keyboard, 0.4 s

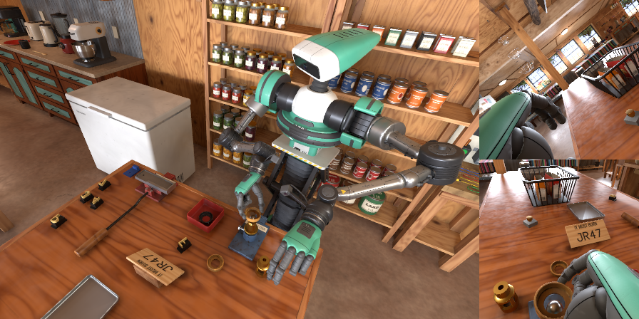R 79 647 520, 26 80 -53, -90 0 -44, 33, tips 17 13 124, 14 78 125, 6 45 63, -10 43 55, -22 42 51. L 123 552 271, -34 81 -47, 49 58 65, 46, tips 15 -16 124, 24 -77 125, 6 -77 125, -10 -40 66, -22 -39 59. Base. Camera 794, 4 62 78, 100 -6 0

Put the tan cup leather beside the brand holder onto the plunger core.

R> d1 f20 s1 x15 thumb -1 0 0 L> x1
